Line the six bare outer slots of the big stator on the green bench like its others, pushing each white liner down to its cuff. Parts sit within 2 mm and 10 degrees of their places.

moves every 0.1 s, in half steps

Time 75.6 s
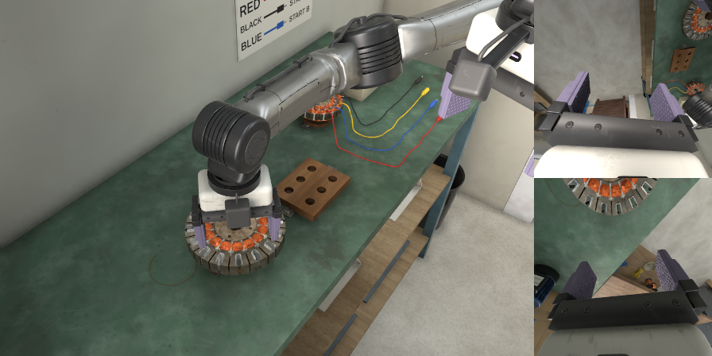C543 R490637364500600500599500513094e542596426 L556573341500600500448500586094e618562300

hold
hold
hold
hold
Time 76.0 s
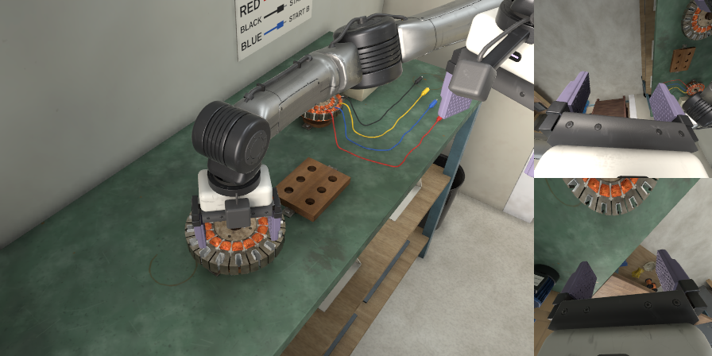C543 R490637364500600500599500513094e542596426 L556573341500600500448500586094e618562300

done
